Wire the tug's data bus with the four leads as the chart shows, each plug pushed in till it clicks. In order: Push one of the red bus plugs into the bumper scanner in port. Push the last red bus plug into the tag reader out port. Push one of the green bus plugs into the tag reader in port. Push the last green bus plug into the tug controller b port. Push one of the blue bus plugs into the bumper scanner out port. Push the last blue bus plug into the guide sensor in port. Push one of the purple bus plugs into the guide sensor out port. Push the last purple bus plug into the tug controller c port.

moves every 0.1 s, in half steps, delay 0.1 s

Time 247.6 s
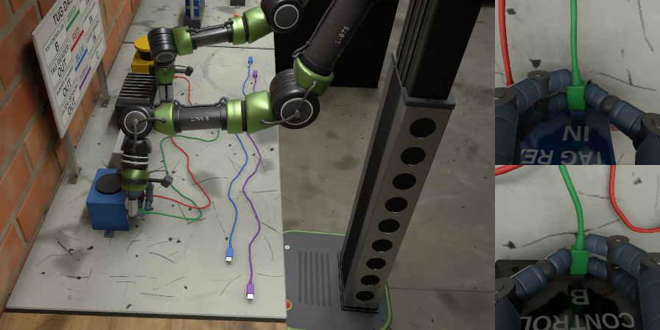C541 R445718566501600490514490402009t500488643i512514645m488514646e530640573 L443718453500600507484507401009t500513643i512487645m488487645e531645471

R482496501t500515493i500488495m500484493 L482494503t500487494i500511495m500513494
R478496501500502504500t500517492i500486495m500482492 L478496501t500485493i500513495m500515494
R476496501t500518491i500485494m500481491 L478496501500500502500t500482492i500515494m500516493
R474494501t500519491 L474494501500500504500t500483492
R470492501498500504500t500518491i500484493m500480491 L470492501t500482492i500516493m500518492
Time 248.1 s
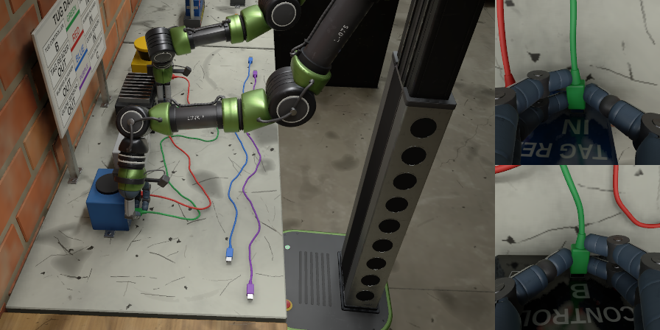C541 R444718566500600490513490401008t500488643i512514645m488514646e526638572 L442718453500600507484507401008t500512643i512487645m488486645e528644471

R468494501 L464492501i500517493
R466492501t500519490m500482492 L466492501t500482491m500517493
R466490501
hold
hold
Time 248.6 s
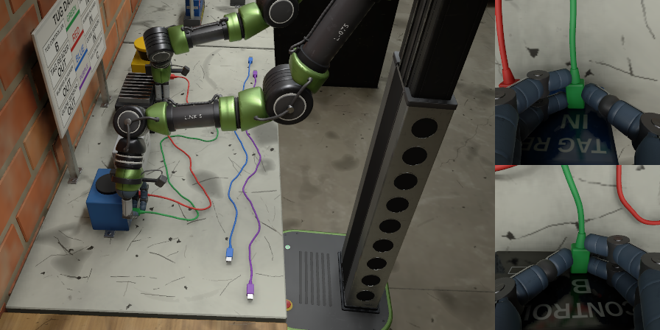C541 R443718567500599490514490401008t500489643i512514645m488514646e524636572 L440718453501600507484507402008t500512643i512487646m488486646e526643470

R482496499500500502500 L482496503
R494500498t500514493i500488495m500486494 L496500502500500502500t500486494i500513495m500513495
R500500500500500500500t500505498i500496499m500495499 L500500502t500495498i500504498m500505498
R500500500t500499500i500501500m500501500 L502500502t500501500i500499500m500499500
R500498500t500498500i500502500m500502500 Lt500502500i500498500m500498500
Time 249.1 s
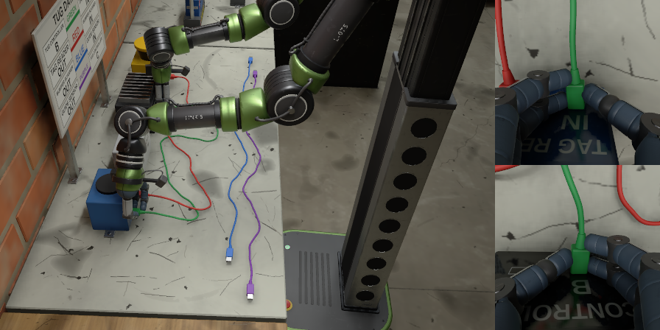C541 R443718567500600490514490401009t500488643i512515645m488515646e526637572 L440718453500600507484507402009t500513643i512486646m488486646e528644471

R500494500t500497500i500503500m500503500 L502494502t500503500i500497500m500497500
R504484500t500496500i500504500m500504500 L504484502t500504500i500495500m500496500
R512472502498502500500t500491501i500507500m500506500 L512472502500498500500t500508501i500492500m500493500
R528458503500510500500t500490502i500507501 L528460501500490500500t500508502i500492501
R548452508500520500500t500489502i500505501m500505500 L544454500500482502500t500507502i500494501m500495501
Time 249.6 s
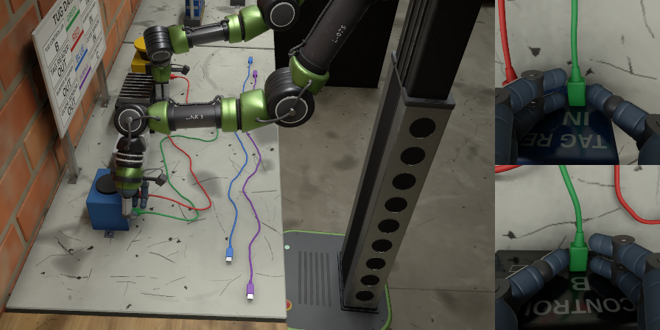C541 R443715566500599490513490401022t500481644i512520646m488520646e530640573 L441715453500600507485507401022t500519644i512480646m488480646e531645471

R569458529502530500500t500489501i500508501m500509500 L558460496500474502500t500510502i500492501m500491501
R584472557502536500500 L566470491500468502500
R590488591502544500500t500496500 L569484483500464500500t500506500i500495500m500494500
R591500612502550498500i500503500 L569496477500460500500
R587506627502554498500 L567504473500456500500
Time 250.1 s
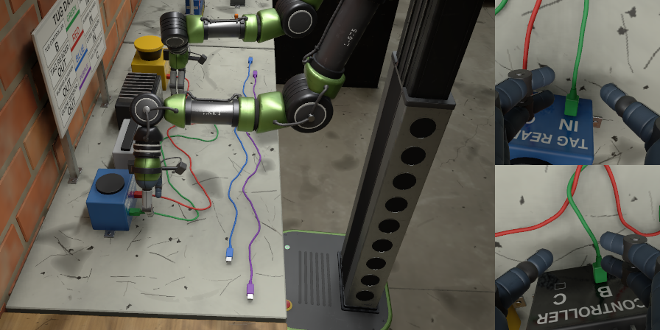C541 R459709577497600491488491401043t500469645i512529647m488529646e545647579 L454709451497600507506507400042t500530646i512471647m488471647e542649471

R587508629502556498500 L567508471500454500500
R587508629502558500500 L567506469498454500500
R587508629502558500500 L569506467498454500500
R587506631504558498500 L567506467500452502500
R587506631504558498500 L567508467500452502500
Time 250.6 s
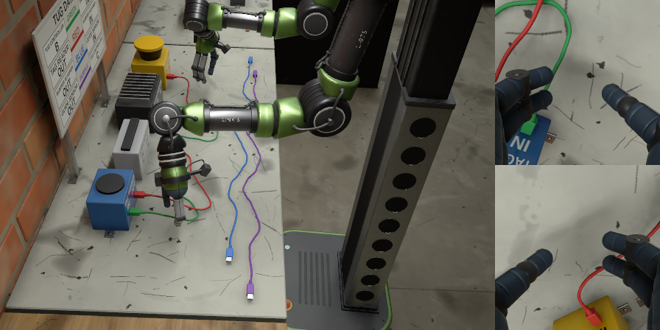C541 R477710605494600493447491415043t500469645i512530647m488530646e558650585 L468710444494600505540507408043t500531645i512470647m488470647e551651470

R587508629504558498500 L567508469500452500500
R587508629504558498500 L565508469500454500500
R587508629504558498500 L565508467500454500500
R585506629504558498500 L567508467500454502500
R581506623504556498500 L567508467498454502500
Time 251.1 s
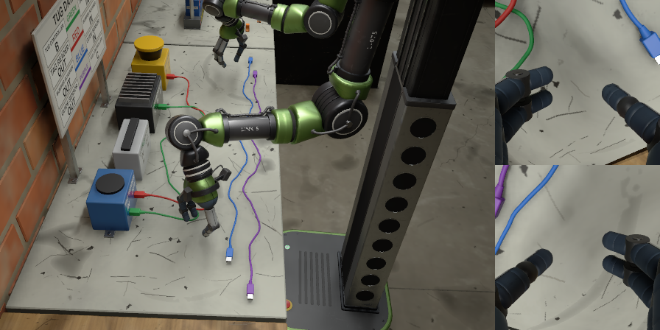C541 R496712634494600498416493446043t500469645i512530647m488530646e563651589 L482712437491600503569508428043t500531645i512470647m488470647e559651471

R575506613504554498500 L567508467498456500500
R564508596504550498500 L565510467500460500500
R553512578502546498500 L563512469500464500500
R536516555502538500500 L549518476500468500500
R523518535502530500500 L533522485500472500500
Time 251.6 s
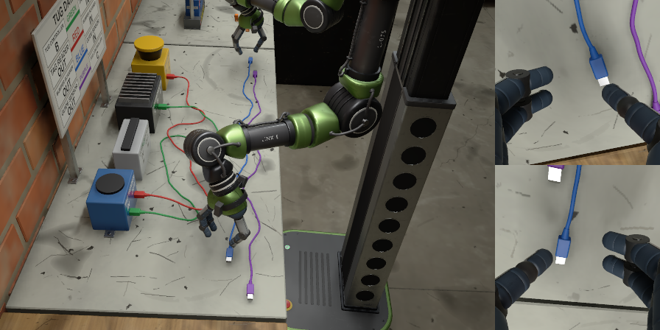C541 R511714656494600501402495482043t500469645i512530647m488530646e561650595 L496714430490599500588509453043t500531645i512470647m488470647e566652473

R513514518502520500500 L518518491500482500500
hold
hold
hold
hold
